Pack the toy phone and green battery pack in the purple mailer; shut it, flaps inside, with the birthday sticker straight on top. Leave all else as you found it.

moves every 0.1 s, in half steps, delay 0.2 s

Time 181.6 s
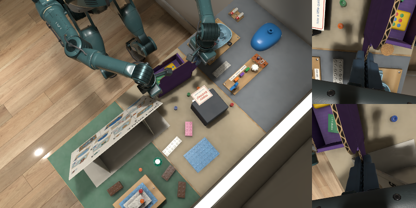C574 R480764340512599508555500417002e409728370 L525765371488599493444499583002e523728447

R496500509500534500500 L492500507498466499500
R496500509498534499500 L492500507497466500500
R497500510498534499500 L492500507497466500500
R497500510498534499500 L492500507497466500500
R497500510498536499500 L491500506497466500500
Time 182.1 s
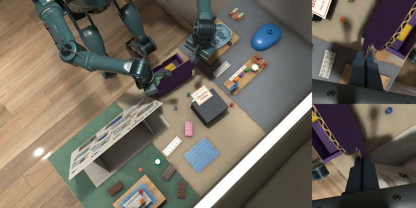C574 R479764342514599503529499404002e404730367 L524765373492599488422501562002e526729451

R497502510498536496500 L490500507496466499500
R499502512498534496500 L490502507496466499500
R499502512498534496500 L489502505496464499500
R499502512496534495500 L489502505494464498500
R499502512496534495500 L488502506493466500500
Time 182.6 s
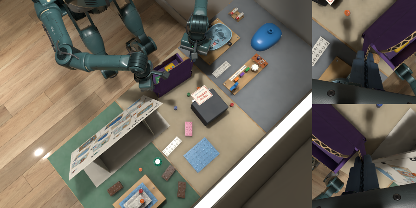C574 R478764345517599496496496400002e399731364 L521765375498599483406504534002e529729456

R499502514496536495500 L488502506493466500500
R501502513496536495500 L488502503493466500500
R501502513496534492500 L488502503491466499500
R501504513496534492500 L488504503490466500500
R502504514496534492500 L486504505490466500500
